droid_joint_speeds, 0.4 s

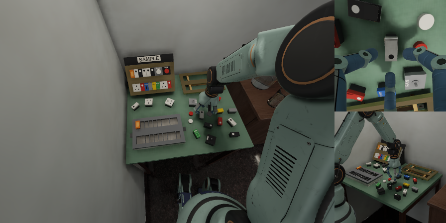R joints -9 24 112 -3 35 -48, 424 73 57, -1 0 -100, 51 86 0, 43, tips 0 -29 147, 26 15 147, -26 15 147. Torso joints 215. Base. Camera 42 219 666, 49 7 -87, 13 -99 0

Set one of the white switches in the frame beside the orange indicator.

[-0.01, 0.06, 0.03, -0.01, -0.09, 0.02, 0.78, 0.000, 0.018, -0.001, -0.015, -0.007, 0.000, 0.014, -0.009, 0.000, 0.000, 0.000, 0.000, 0.000]
